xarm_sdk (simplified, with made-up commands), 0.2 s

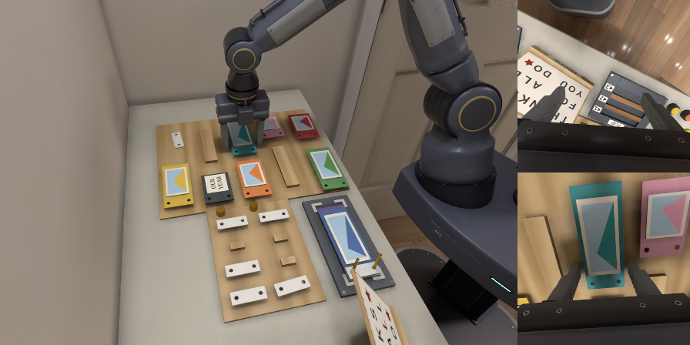R 404 -485 19, 0 0 -100, -93 37 0, 69. L 460 182 196, 0 0 -100, 0 100 0, 110. Base. Camera 747 60 551, -42 -58 -70, -83 56 3
right.set_servo_cartesian([403.6, -485.1, 19.4, 179.9, 0.1, -111.5])
right.set_gripper_position(531)
left.set_servo_cartesian([459.5, 182.5, 196.3, 180.0, -0.1, 180.0])
left.set_gripper_position(850)
base.move(0.0, 0.0, 0.0)

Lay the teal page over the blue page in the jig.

right.set_servo_cartesian([403.5, -484.8, 18.6, 179.9, 0.1, -111.0])
right.set_gripper_position(415)
left.set_servo_cartesian([459.5, 182.5, 196.4, 180.0, -0.1, 180.0])
base.move(0.1, 0.0, 0.0)
